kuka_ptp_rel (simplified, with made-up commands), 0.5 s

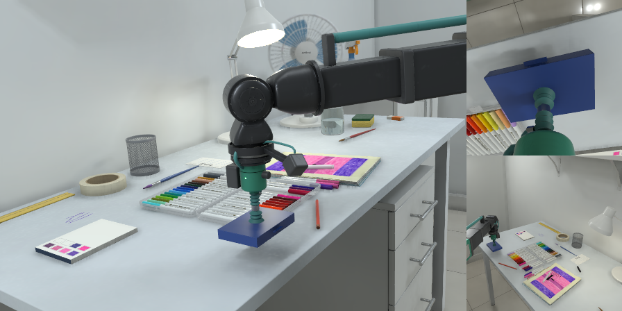R joints -45 87 111 106 0 -87 45, 539 495 61, 0 0 -100, 0 100 0, 0. Torso joints 542. Camera 132 1074 346, 59 -77 -24, -80 -59 -8

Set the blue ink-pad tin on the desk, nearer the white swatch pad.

PTP_REL {A1 -0.42, A2 -0.10, A3 53.2, A4 53.4, A5 0.01, A6 0.10, A7 0.42}
